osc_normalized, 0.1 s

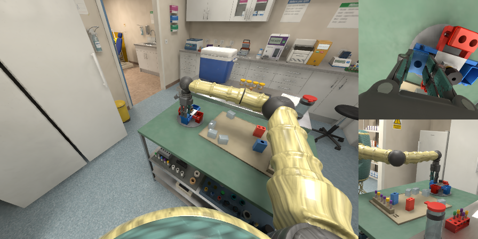R 820 -204 103, -1 -1 -100, 69 -72 0, 32. Base. Head -12 40. Camera 131 -17 636, 75 -15 -64, -20 -98 0

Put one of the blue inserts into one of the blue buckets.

[0.000, 0.000, 0.000, 0.000, 0.000, 0.000, 0.70, 0.000, 0.000, 0.000, 0.000, 0.000]
